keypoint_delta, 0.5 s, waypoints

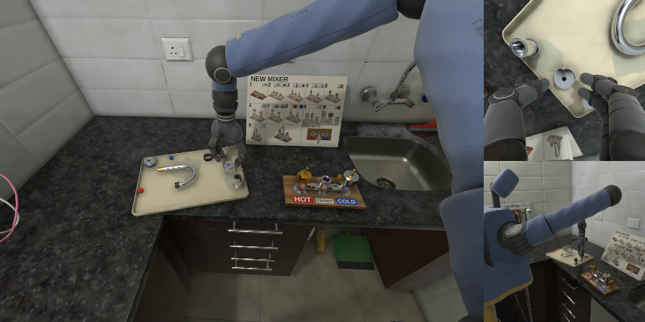R -53 548 577, -1 100 0, -88 -1 48, 53, tips 0 -38 177, 15 37 178, -15 38 178. Base. Head -6 44. Camera 618, 0 70 72, 100 0 0

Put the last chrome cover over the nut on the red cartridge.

R502509499503500497496500503t500500500i500500500m500500500 B500500500 E501500
